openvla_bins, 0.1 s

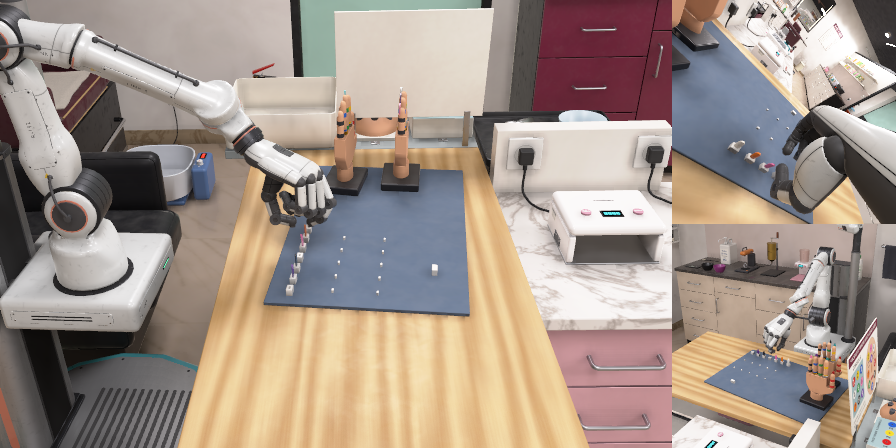R -69 8 1499, 10 95 29, 97 -3 -23, 7, tips 24 46 154, 25 87 157, 9 62 105, -14 57 93, -30 55 84. Base. Camera 823, -2 -86 -50

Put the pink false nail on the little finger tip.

128 132 130 128 128 128 14 128 128 128 128 128 128 128 128 128 128 128 128 128 128 128 128 128 128
